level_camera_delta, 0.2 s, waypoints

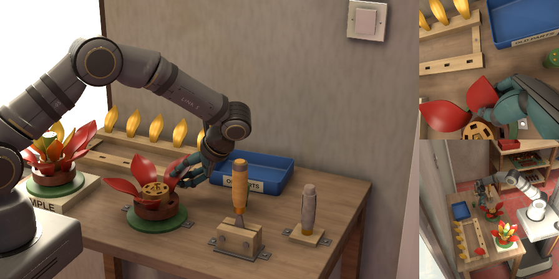R -83 710 1296, -90 42 5, 40 81 42, 3, tips 14 33 104, 19 48 104, 3 49 103. Base. Camera 1592, -1 43 90, 100 1 0

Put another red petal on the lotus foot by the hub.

R500506500501499501497t501508497i499496499m500498499 B500500500
